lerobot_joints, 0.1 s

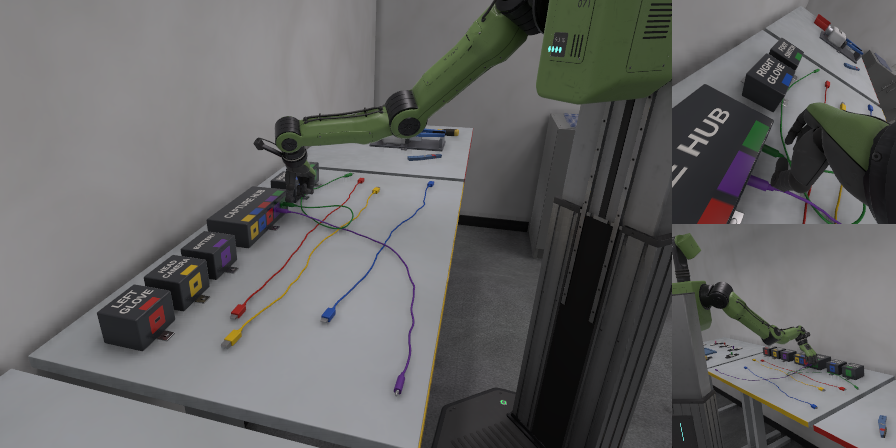R joints 29 31 53 -96 117, 472 -511 42, 15 7 -99, -68 -71 -16, 14, tips 17 27 106, 17 67 107, 6 44 74, -10 40 66. Torso joints 842. Base. Camera 823 639 517, -35 -84 -41, -92 38 -1
{"j1.pos": 29.1, "j2.pos": 30.5, "j3.pos": 53.4, "j4.pos": -96.3, "j5.pos": 117.0, "grip.pos": 14, "thumb_x.pos": 17.4, "thumb_y.pos": 26.7, "thumb_z.pos": 105.8, "index_x.pos": 17.3, "index_y.pos": 66.7, "index_z.pos": 107.4, "middle_x.pos": 6.4, "middle_y.pos": 43.7, "middle_z.pos": 74.2, "ring_x.pos": -10.2, "ring_y.pos": 40.2, "ring_z.pos": 66.0, "t1.pos": 841.9, "forward.pos": 0.0, "left.pos": 0.0, "turn_left.pos": 0.0}

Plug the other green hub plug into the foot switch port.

{"j1.pos": 32.4, "j2.pos": 32.1, "j3.pos": 52.9, "j4.pos": -102.8, "j5.pos": 119.0, "grip.pos": 15, "thumb_x.pos": 17.5, "thumb_y.pos": 26.1, "thumb_z.pos": 105.9, "index_x.pos": 17.1, "index_y.pos": 67.2, "index_z.pos": 107.3, "middle_x.pos": 6.4, "middle_y.pos": 43.7, "middle_z.pos": 74.3, "ring_x.pos": -10.2, "ring_y.pos": 40.2, "ring_z.pos": 65.4, "t1.pos": 841.9, "forward.pos": -0.1, "left.pos": 0.0, "turn_left.pos": 0.0}
